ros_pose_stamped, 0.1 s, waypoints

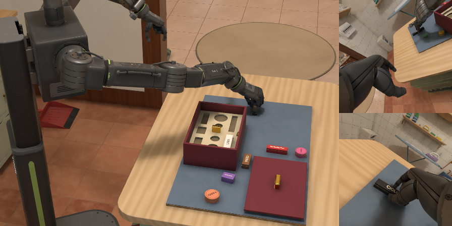R 748 -129 30, 23 11 -97, 85 -51 14, 8, tips 13 25 104, 13 54 105, 6 37 62, -8 34 55, -18 33 50. L 464 199 212, 0 0 -100, -98 22 0, 32, tips 13 -8 104, 12 -70 106, 5 -37 62, -9 -34 55, -18 -33 50. Base. Camera -162 -1744 1180, 28 79 -54, 94 -34 -2
right_pose: {position: {x: 0.7480, y: -0.1289, z: 0.0304}, orientation: {x: 0.861, y: 0.494, z: 0.125, w: 0.010}}
right_gripper: {position: 0.0079}
right_thumb: {thumb_x: 0.0127, thumb_y: 0.0251, thumb_z: 0.1042}
right_index: {index_x: 0.0129, index_y: 0.0543, index_z: 0.1051}
right_middle: {middle_x: 0.0057, middle_y: 0.0369, middle_z: 0.0625}
right_ring: {ring_x: -0.0082, ring_y: 0.0337, ring_z: 0.0552}
right_little: {little_x: -0.0179, little_y: 0.0331, little_z: 0.0501}
left_pose: {position: {x: 0.4636, y: 0.1991, z: 0.2116}, orientation: {x: 0.625, y: -0.781, z: 0.001, w: 0.000}}
left_gripper: {position: 0.0324}
left_thumb: {thumb_x: 0.0127, thumb_y: -0.0085, thumb_z: 0.1045}
left_index: {index_x: 0.0121, index_y: -0.0702, index_z: 0.1058}
left_middle: {middle_x: 0.0053, middle_y: -0.0367, middle_z: 0.0620}
left_ring: {ring_x: -0.0087, ring_y: -0.0342, ring_z: 0.0554}
left_little: {little_x: -0.0176, little_y: -0.0332, little_z: 0.0497}
base: {forward: 0.0000, left: 0.0000, turn_left: 0.000}

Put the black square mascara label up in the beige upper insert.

right_pose: {position: {x: 0.7473, y: -0.1291, z: 0.0294}, orientation: {x: 0.862, y: 0.492, z: 0.121, w: 0.015}}
right_gripper: {position: 0.0000}
right_thumb: {thumb_x: 0.0137, thumb_y: 0.0325, thumb_z: 0.1024}
right_index: {index_x: 0.0138, index_y: 0.0469, index_z: 0.1034}
right_middle: {middle_x: 0.0057, middle_y: 0.0369, middle_z: 0.0605}
right_ring: {ring_x: -0.0082, ring_y: 0.0337, ring_z: 0.0549}
right_little: {little_x: -0.0179, little_y: 0.0331, little_z: 0.0481}
left_pose: {position: {x: 0.4643, y: 0.1989, z: 0.2115}, orientation: {x: 0.622, y: -0.783, z: 0.003, w: -0.006}}
left_gripper: {position: 0.0323}
left_thumb: {thumb_x: 0.0125, thumb_y: -0.0079, thumb_z: 0.1045}
left_index: {index_x: 0.0120, index_y: -0.0701, index_z: 0.1058}
left_middle: {middle_x: 0.0053, middle_y: -0.0368, middle_z: 0.0618}
left_ring: {ring_x: -0.0088, ring_y: -0.0340, ring_z: 0.0545}
left_little: {little_x: -0.0173, little_y: -0.0332, little_z: 0.0499}
base: {forward: 0.0004, left: 0.0005, turn_left: 0.000}
